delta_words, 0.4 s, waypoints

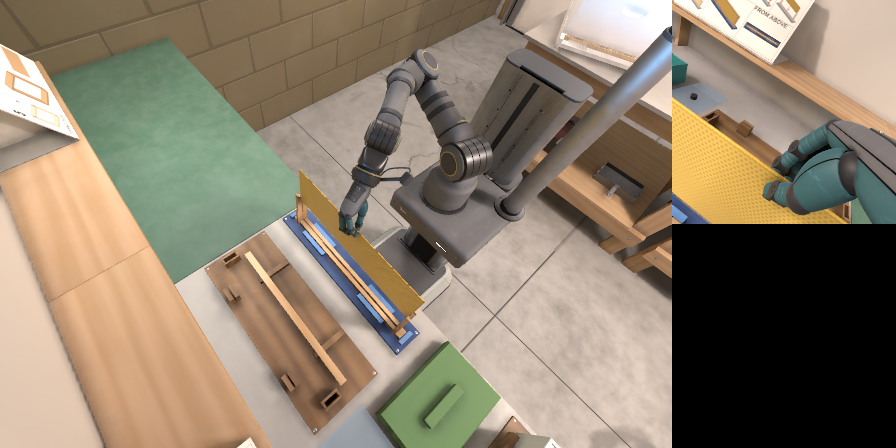R 83 634 347, 14 95 -29, -74 -9 -66, 0, tips 13 34 104, 19 45 105, 6 44 105. Base. Camera 892, 5 87 50, 100 -6 0

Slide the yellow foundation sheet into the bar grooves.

R right 1 down 60 away 1t502515494i499494497m499493496 B500500500
